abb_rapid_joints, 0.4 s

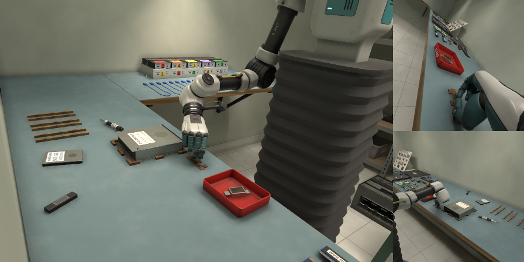R joints 0 12 92 62 -61 -68, 432 -152 812, 22 27 -94, 53 77 35, 0, tips 17 39 106, 19 53 108, 7 44 68, -10 41 61, -20 38 54. Torso joints 456. Base. Camera 968 363 1226, -65 -65 -40, -73 67 9
MoveAbsJ [0.0,11.8,92.3,62.3,-61.4,-67.8], vmax, fine, tool0;
g_MoveTo 0.0;
Set_thumb [17.5,38.9,105.6];
Set_index [19.1,52.6,108.1];
Set_middle [6.6,43.8,67.7];
Set_ring [-9.8,40.8,60.8];
Set_little [-20.2,38.2,54.5];
Set_torso [456.4];
Set_base [0.0,0.0,0.0];

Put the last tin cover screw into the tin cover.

MoveAbsJ [-0.1,11.9,91.8,63.0,-60.8,-68.1], vmax, fine, tool0;
Set_thumb [17.7,39.6,105.4];
Set_index [19.3,51.2,107.4];
Set_middle [6.6,43.9,67.6];
Set_ring [-10.0,40.1,61.0];
Set_little [-20.0,38.9,54.7];
